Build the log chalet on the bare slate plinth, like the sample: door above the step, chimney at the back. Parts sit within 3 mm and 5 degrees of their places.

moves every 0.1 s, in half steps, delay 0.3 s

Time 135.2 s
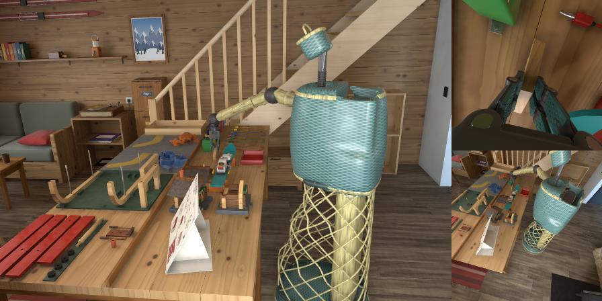C518 R476720921500600500599500486022e580617885

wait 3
R499482498
R499460496
R500434487
R502418474
R506414452
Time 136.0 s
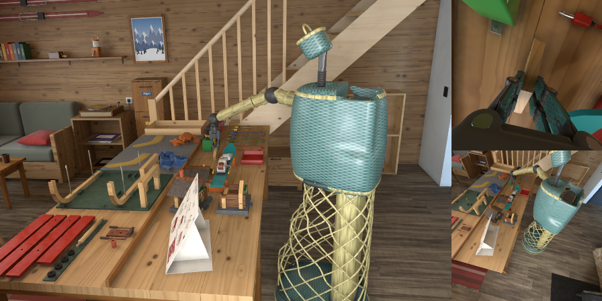C518 R476719921500600500599500486021e581616886

R508422431
R507432416
R507442410
R509452401
R510460398
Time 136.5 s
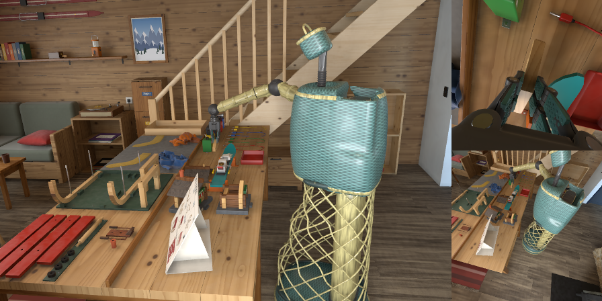C518 R477697909499600500599501486021e589600889

R509464395
R509468395
R509472395
R510476392
R508478393
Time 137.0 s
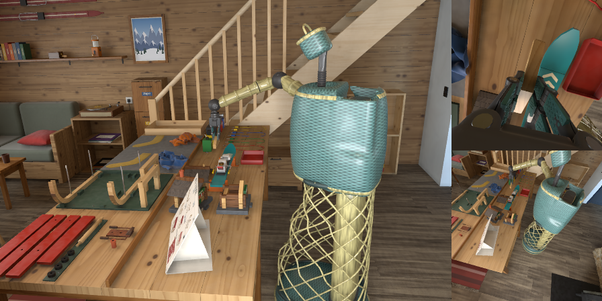C518 R479686885500600500599500486021e592591888

R508480391
R508482393
R510484390
R512486390
R510488392
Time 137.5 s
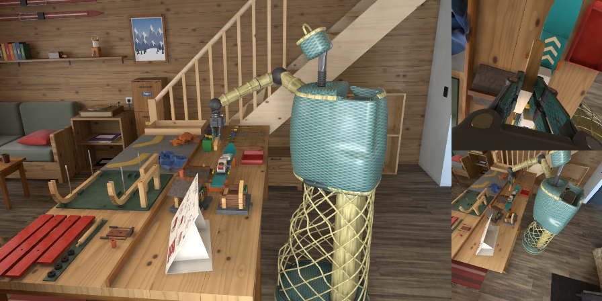C518 R482680856500600500599500486021e590583885

R510488390
R510490390
R510492390
R510494392
R510494392
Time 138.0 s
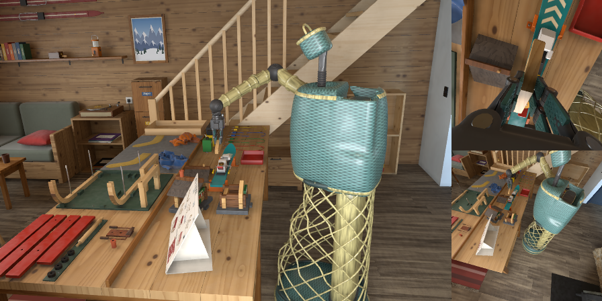C518 R485676823500600500599500486021e580575878

R510496392
R510496392e450492459
R510498392
R510500392
R510502392
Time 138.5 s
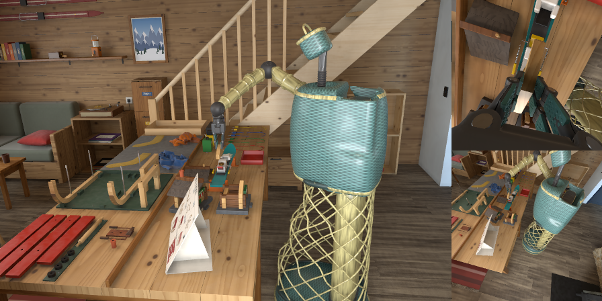C518 R488675793501600500599499486021e566571866

R510502390499500503500
R510504390
R511506394
R512508391
R512512391
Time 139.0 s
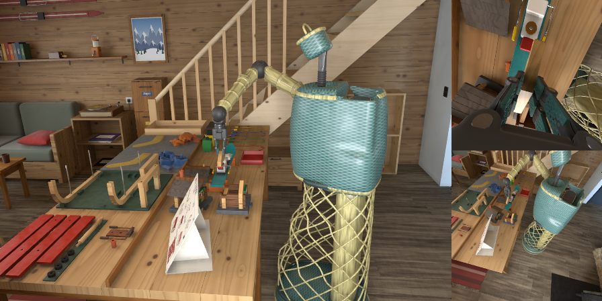C518 R490675763500600500599500486021e551568850

R511516394
R511520394
R510526398
R509534413
R507542435
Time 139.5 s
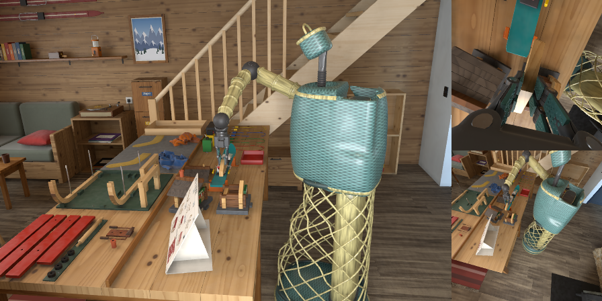C518 R493678736500600500599500485021e538567833

R504544465
R501538491
R500526500
R500514500
hold
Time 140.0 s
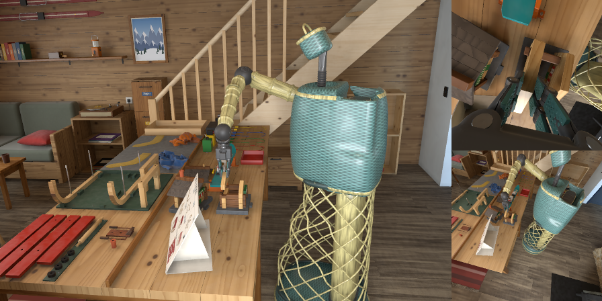C518 R495689716500600500599500485021e526574814

hold
R501500502
hold
hold
hold
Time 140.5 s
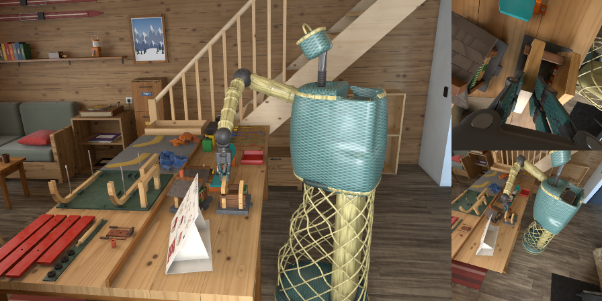C518 R495692715500600500599500486021e526575814

hold
hold
R501500502
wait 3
R502504499500498500500
R503510501
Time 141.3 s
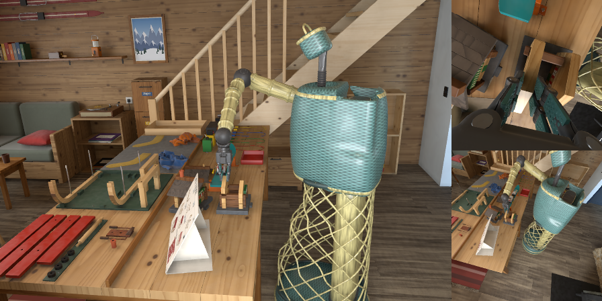C518 R495692716500600500599500486021e526575814

R503514501
R503516501
R500516500
R499514498
R501512497
R500510500
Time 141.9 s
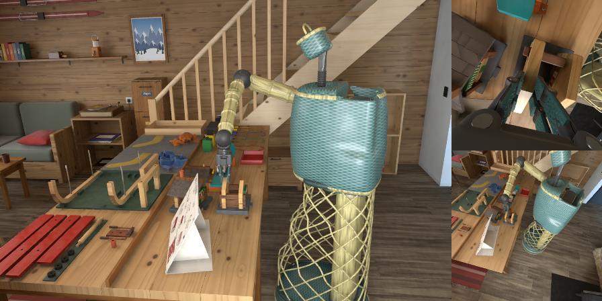C518 R495696716500600500599500486021e525578814

R500508500
R500506500
hold
hold
R500500500
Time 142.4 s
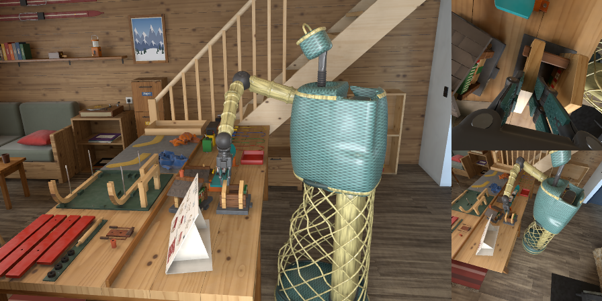C518 R495699716500600500599500486021e524579814

hold
hold
hold
R500500500500500500530
hold
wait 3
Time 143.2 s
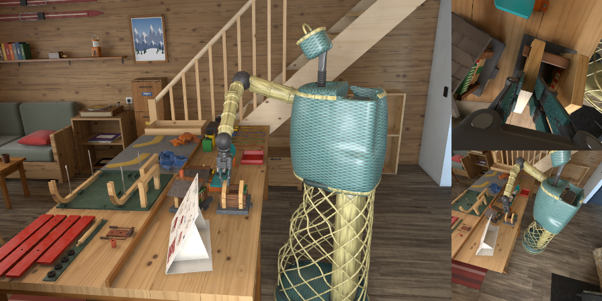C518 R495699716500600500599500486026e524579813

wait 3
R500484500
R501464502500498500500
R495444518500494500500
R486434542500488500500
R476446570500476500500
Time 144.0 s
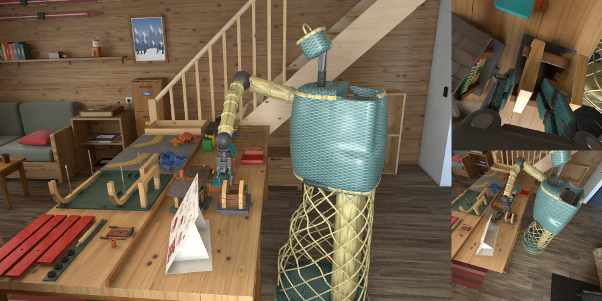C518 R495697716500600500599500487052e525577814

R469464589499468498500
R467478594499464498500
R466486592502462499500
R469492587502462499500
R470496585500462500500
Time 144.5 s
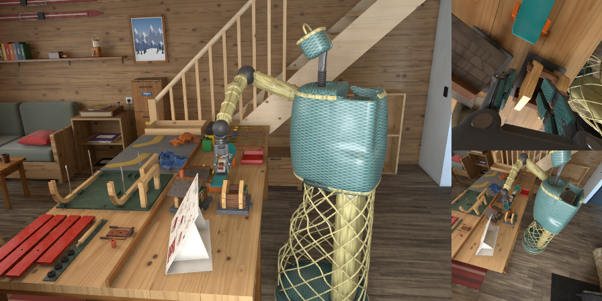C518 R491684730500600500600500504052e533573828

R471500582500464500500
R473500580502464499500
R474502577502462499500
R473502575503462501500
R473504575501462502500
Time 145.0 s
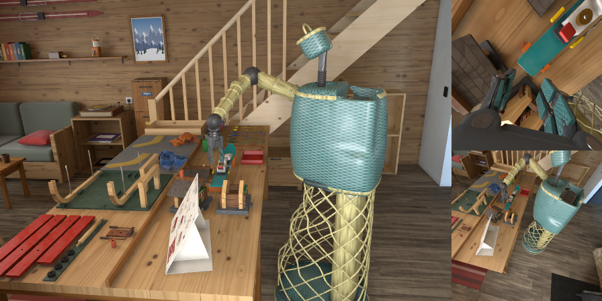C518 R481682757500600499591500542052e545578848

R473506575500462500500
R472508578502464499500
R472510578502464499500
R472512578500462500500
R473514582500462500500
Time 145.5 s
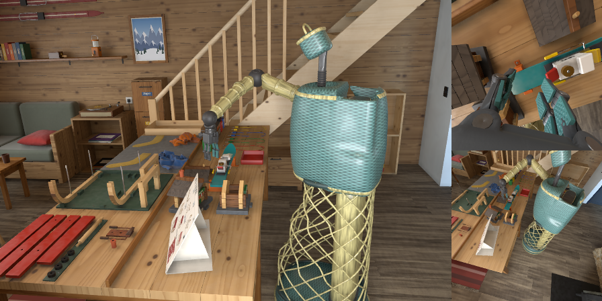C518 R474683779500600500569500572052e552584859

R472516584502462499500
R469518587502462499500
R467526590500464500500
R468534592501466502500
R471542582501472502500
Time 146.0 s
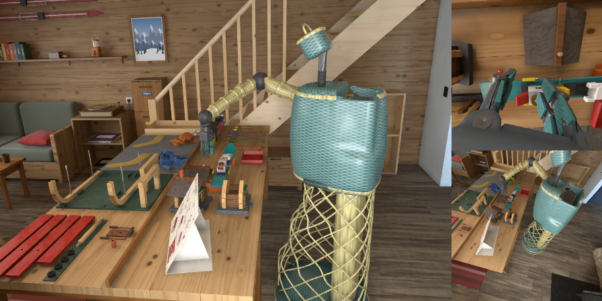C518 R466687801501600500539500592052e558591867

R479546565500480500500
R489544537503488501500
R495538512503496501500
R498524501
R499512498
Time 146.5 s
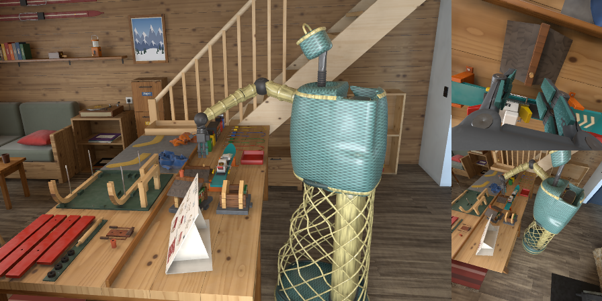C518 R459697823501600499514501599052e560600871

hold
R499502498
hold
hold
R502498499
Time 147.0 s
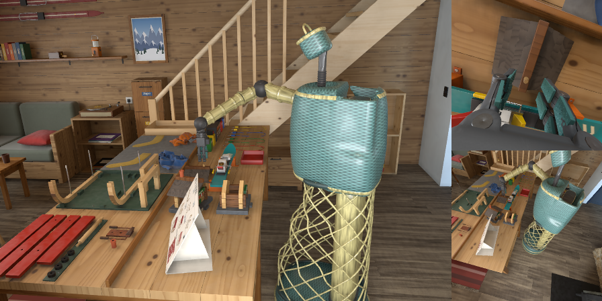C518 R458702824500600500514500599052e559602870

hold
hold
hold
R500518500
R502536499
R502550499
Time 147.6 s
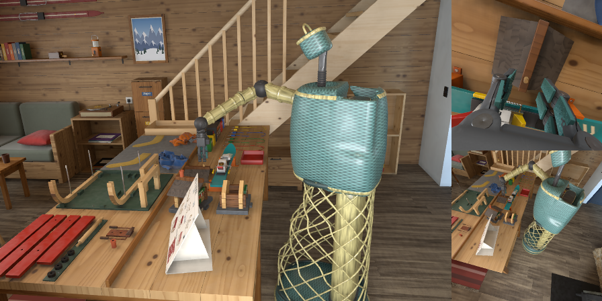C518 R459702824500600500514500599052e559602870

R500552500
R502542499
R502524499
R500510500
hold
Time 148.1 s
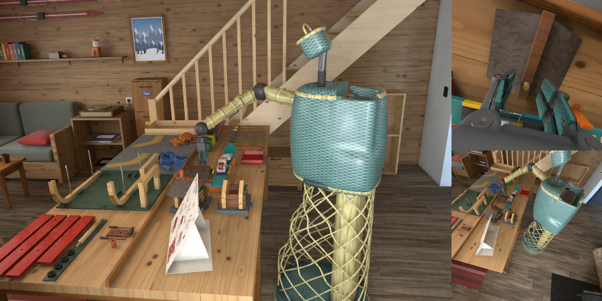C518 R459714824500600500514500599052e557608870

hold
R499500498500502500462
hold
R502498499500500500500
hold
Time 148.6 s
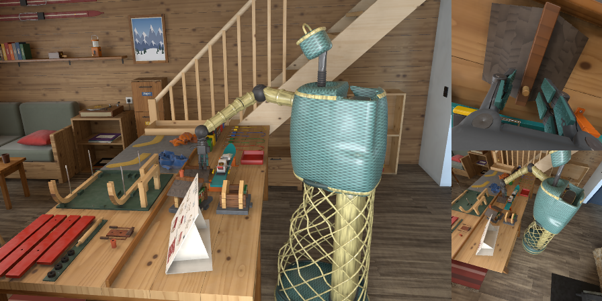C518 R459716824500600500514500599051e557609869

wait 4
R499500498
hold
R499500498
hold
R499500498
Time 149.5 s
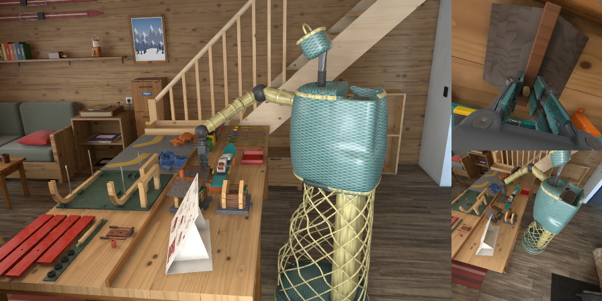C518 R459716824500600500514500599022e557609869

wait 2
R499482498
R498460501500502500500
R489434504500510500500
R479412507500522500500
R473394506500540500500
R471382501501554502500
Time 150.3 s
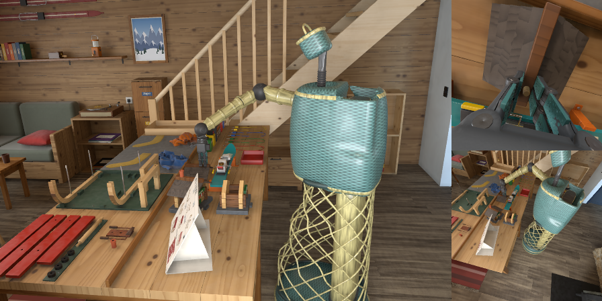C518 R458708824500600500518500598022e558605870

R479378488501560502500
R491378471500566500500
R510390451500570500500
R523402434500572500500
R536422422500574500500
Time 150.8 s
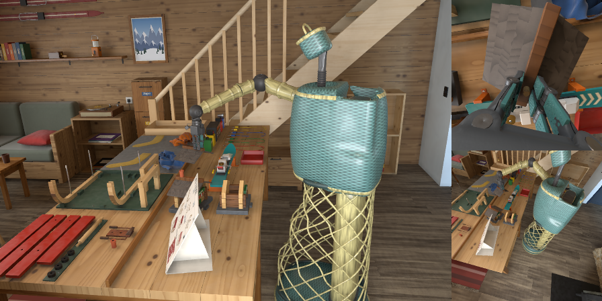C518 R452676822500600500564500577022e558588866

R546442412500576500500
R552462404500576500500
R556476403500574500500
R557488400500574500500
R555496401500574500500
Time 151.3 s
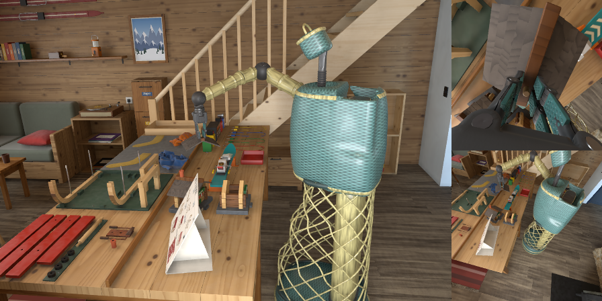C518 R462657800500600500599500516022e560569860

R557506400500576500500
R556512399500576500500
R554516399498574501500
R554522397498574501500
R550526392500574500500
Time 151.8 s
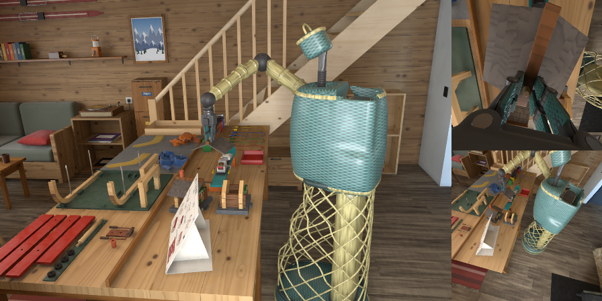C518 R477657773500600500584500446022e558554848

R547532389500572500500
R544538388500570500500
R540540387500568500500
R532546389500562500500
R523550394498552501500
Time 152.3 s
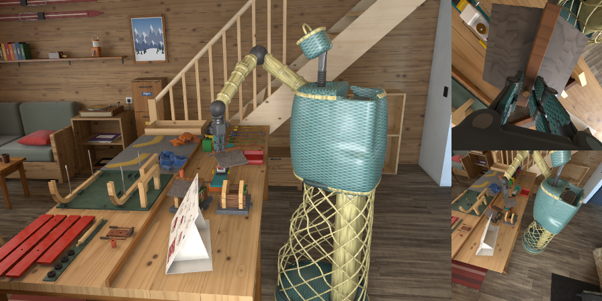C518 R491665744500600500529500404022e549542824

R509550409498536501500
R499548431500522500500
R499544463
R498540488498502501500
R499526498
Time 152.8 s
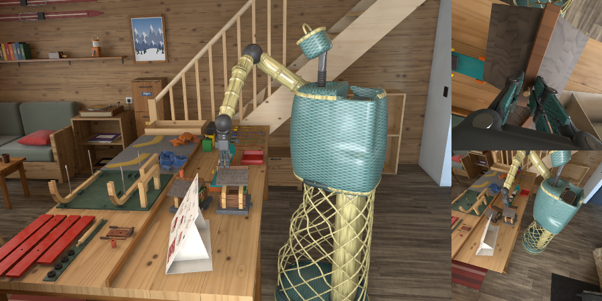C518 R495678718500600501486501401022e538541795

R501514502
hold
hold
hold
R500500500
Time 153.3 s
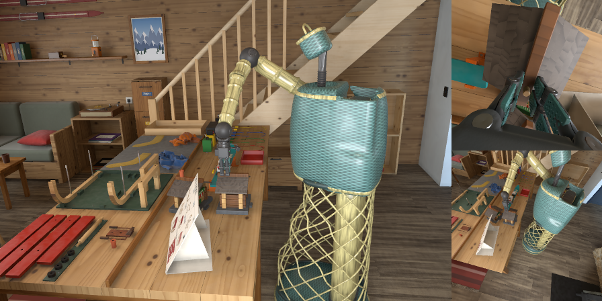C518 R495685716500600500485500401022e535544792

hold
hold
R501500497500498500500
R501502497
R501506497499498498500
R502508499
